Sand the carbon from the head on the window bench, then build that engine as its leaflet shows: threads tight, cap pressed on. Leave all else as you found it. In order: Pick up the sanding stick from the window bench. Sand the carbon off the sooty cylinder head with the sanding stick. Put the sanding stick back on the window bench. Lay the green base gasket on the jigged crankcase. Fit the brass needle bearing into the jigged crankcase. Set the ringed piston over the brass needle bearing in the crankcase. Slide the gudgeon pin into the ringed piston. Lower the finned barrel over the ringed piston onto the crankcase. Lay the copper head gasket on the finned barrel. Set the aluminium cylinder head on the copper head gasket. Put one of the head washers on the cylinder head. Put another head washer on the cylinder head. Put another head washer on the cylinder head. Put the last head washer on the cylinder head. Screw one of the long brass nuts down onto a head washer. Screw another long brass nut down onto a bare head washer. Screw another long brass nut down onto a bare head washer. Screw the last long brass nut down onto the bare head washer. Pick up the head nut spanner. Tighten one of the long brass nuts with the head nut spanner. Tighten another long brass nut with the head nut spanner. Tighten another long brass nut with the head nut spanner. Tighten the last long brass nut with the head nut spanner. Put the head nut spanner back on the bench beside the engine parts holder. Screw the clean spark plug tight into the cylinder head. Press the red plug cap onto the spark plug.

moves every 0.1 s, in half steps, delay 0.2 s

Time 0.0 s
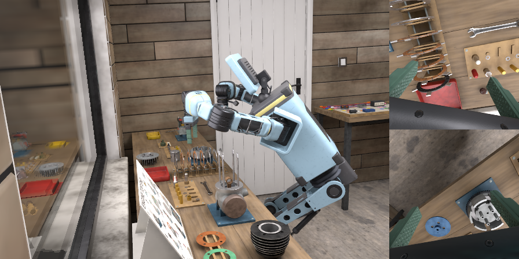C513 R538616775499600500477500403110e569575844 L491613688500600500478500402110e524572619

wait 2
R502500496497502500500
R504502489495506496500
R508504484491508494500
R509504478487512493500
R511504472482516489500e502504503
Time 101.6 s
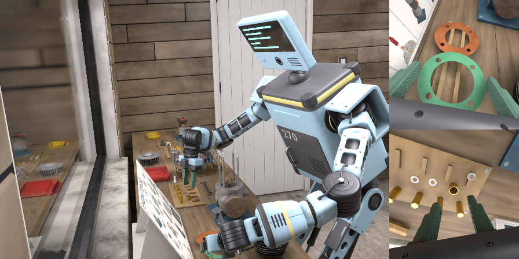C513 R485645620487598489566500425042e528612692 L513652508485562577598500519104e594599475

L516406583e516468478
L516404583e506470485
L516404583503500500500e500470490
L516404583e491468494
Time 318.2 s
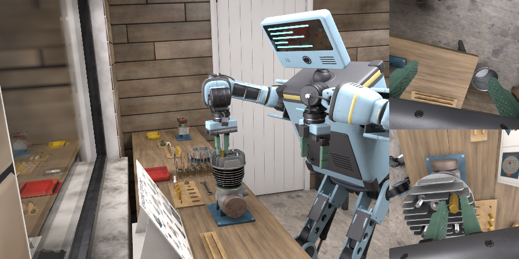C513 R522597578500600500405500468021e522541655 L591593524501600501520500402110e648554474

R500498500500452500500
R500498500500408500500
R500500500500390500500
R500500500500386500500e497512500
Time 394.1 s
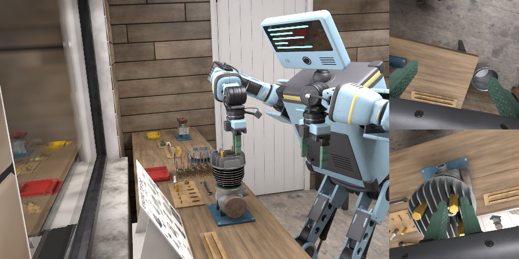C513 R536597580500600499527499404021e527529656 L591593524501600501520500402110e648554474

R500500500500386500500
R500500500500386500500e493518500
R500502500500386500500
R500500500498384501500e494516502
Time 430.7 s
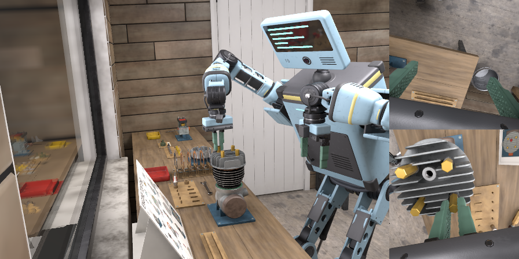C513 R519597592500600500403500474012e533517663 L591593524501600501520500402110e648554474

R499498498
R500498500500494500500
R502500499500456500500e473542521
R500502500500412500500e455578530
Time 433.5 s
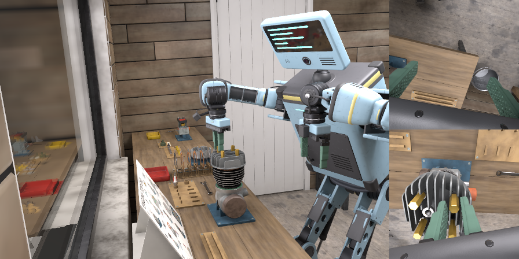C513 R519597592500600500446500584021e520547669 L591593524501600501520500402110e648554474

R500502500500496500500
hold
R500500500500500500479
hold
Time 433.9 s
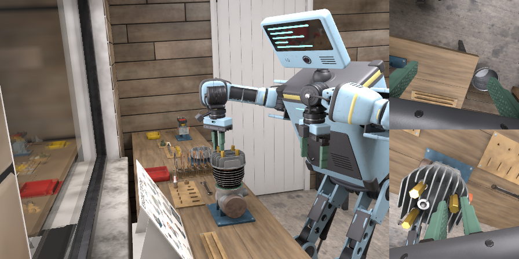C513 R519597592500600500429500570021e520547669 L591593524501600501520500402110e648554474

hold
hold
R500500500500506500500
R500500500500544500500
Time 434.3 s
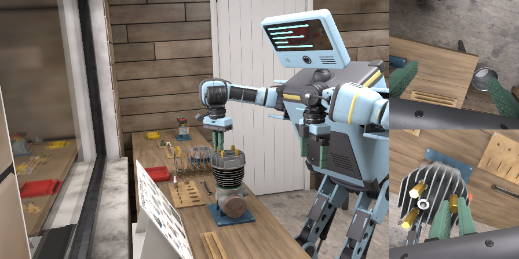C513 R519597592500600500428500570012e520547669 L591593524501600501520500402110e648554474

R500500500500590500500
R500500500500610500500e504486505
R500500500500614500500
R500500500500614500500
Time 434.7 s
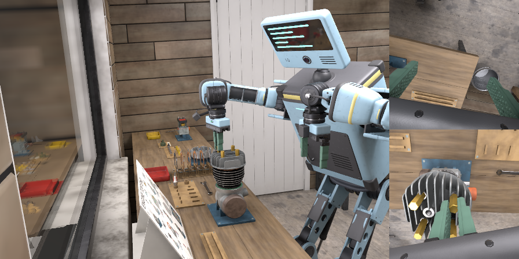C513 R519597592500600500466500594012e520547669 L591593524501600501520500402110e648554474

R500500500500616500500e503488500
R500500500500614500500
R500500500500614500500e504482499
R500500500500616500500
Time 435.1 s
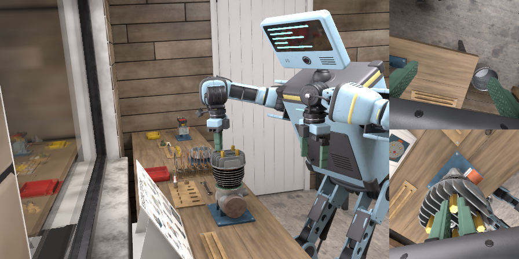C513 R519597592500600499550501587012e521544669 L591593524501600501520500402110e648554474

R501500502500616500500e504484499
R501500502502614499500
R501500502502614499500e505484496
R501500502500616500500
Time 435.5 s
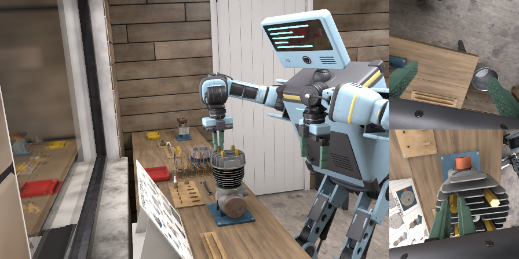C513 R519597592500600499598500517012e522541669 L591593524501600501520500402110e648554474

R503500500500614500500e506482498
R502500499502614499500
R502500499500616500500e506482498
R502500499500616500500
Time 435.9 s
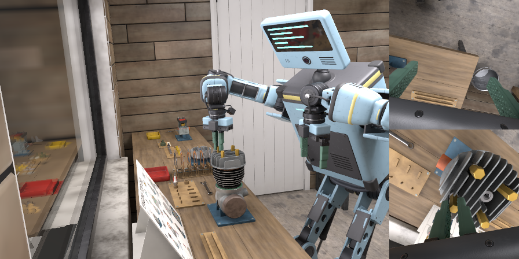C513 R519597592499600499577500436012e523537669 L591593524501600501520500402110e648554474

R502500499499614498500e506484498
R502500499499614498500
R502500499500614500500e509478498
R502500499500614500500
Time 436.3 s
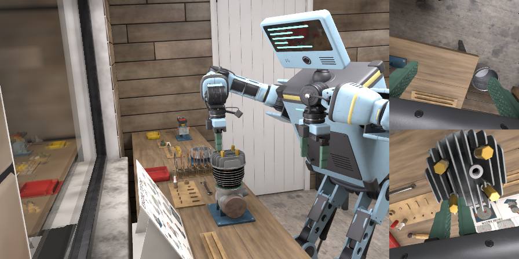C513 R519597592499600500500500400012e524534668 L591593524501600501520500402110e648554474

R502500499500614500500e509478496
R502500499500616500500
R502500499500610500500e511476494
R502500499500570500500
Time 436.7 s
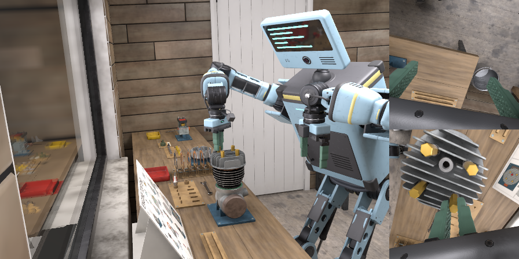C513 R519597592499600500423499436012e526529667 L591593524501600501520500402110e648554474

R502500499500526500500
hold
hold
R502500499500498500510
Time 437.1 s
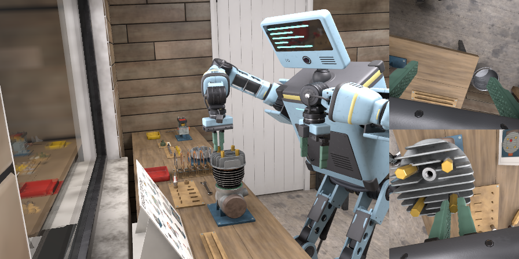C513 R519597592499600500403499474012e527526666 L591593524501600501520500402110e648554474

R502500499500498500509
hold
hold
R498500501500494500500
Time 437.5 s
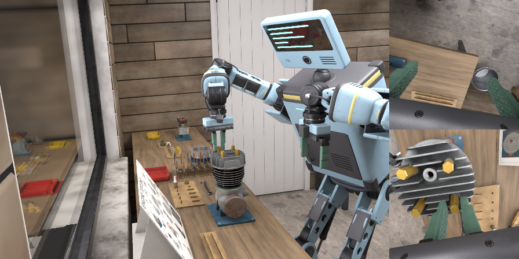C513 R519597592499600500404499474021e527526666 L591593524501600501520500402110e648554474

R498500501500456500500
R500500500500412500500e492518506
R500500500499392498500
R500500500500386500500e491520504
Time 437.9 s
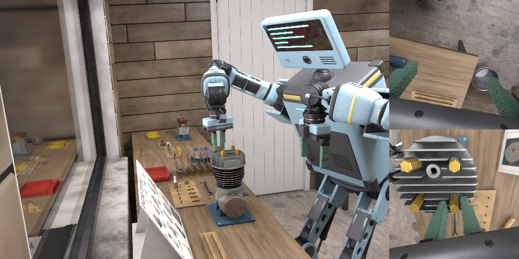C513 R519597592499600500412499452021e527527667 L591593524501600501520500402110e648554474

R500500500500386500500
R500500500500386500500e492518503
R500502500500384500500
R500500500500384500500
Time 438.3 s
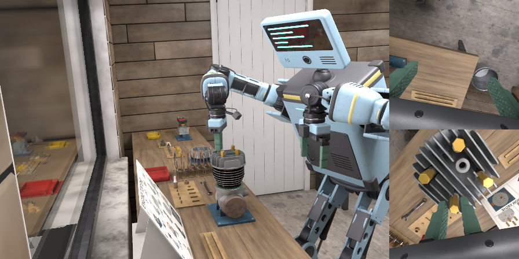C513 R519597592500600500479500402021e525532668 L591593524501600501520500402110e648554474

R500500500500386500500e494518502
R498500501500386500500
R500500500500384500500e497510502
R500500500500386500500
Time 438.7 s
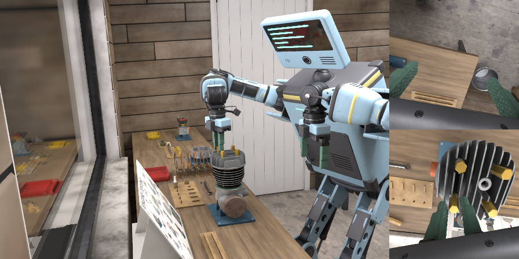C513 R519597592500600499562500422021e523536669 L591593524501600501520500402110e648554474

R500500500500386500500
R500500500500386500500e494518499
R500500500500384500500
R500500500500386500500e497510500
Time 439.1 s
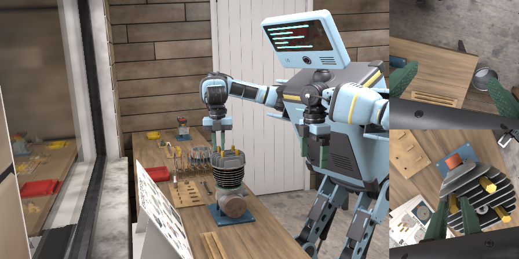C513 R519597592500600499600500497021e522540669 L591593524501600501520500402110e648554474

R500500500500386500500
R500498500498384501500
R500500500498384501500e497512500
R500502500500384500500
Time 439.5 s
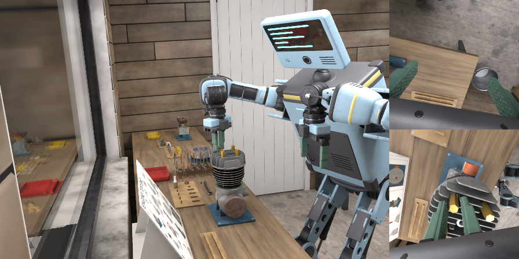C513 R519597592500600500567500575021e521543669 L591593524501600501520500402110e648554474

R500500500500386500500e498510497
R500500500500388500500
R500500500498386501500e498508501
R500500500500390500500
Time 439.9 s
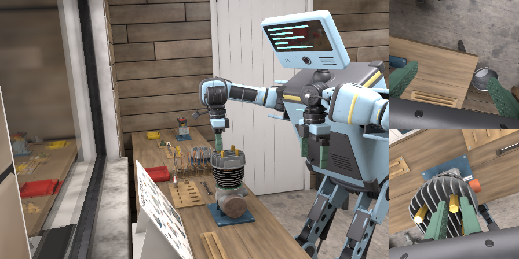C513 R519597592500600500485500599021e521546669 L591593524501600501520500402110e648554474

R500500500500428500500
R500500500500474500500
R500500500
hold
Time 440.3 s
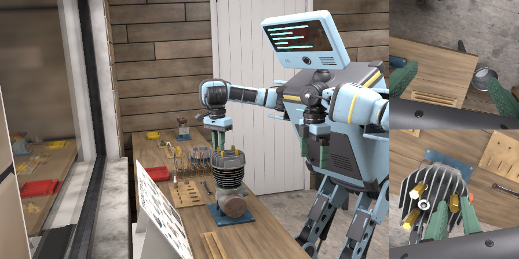C513 R519597592500600500429500570021e520548669 L591593524501600501520500402110e648554474

R500500500500500500479
hold
hold
hold
R500500500500506500500
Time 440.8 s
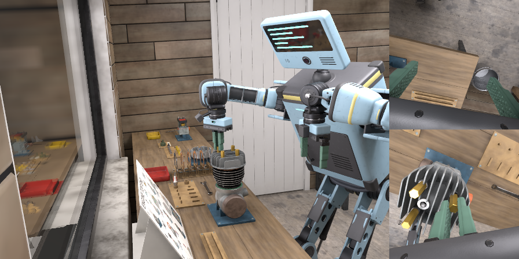C513 R519597592500600500429500570013e520548669 L591593524501600501520500402110e648554474

R500500500500544500500e502492499
R500500500500588500500
R500500500500610500500e503488500
R500500500500616500500
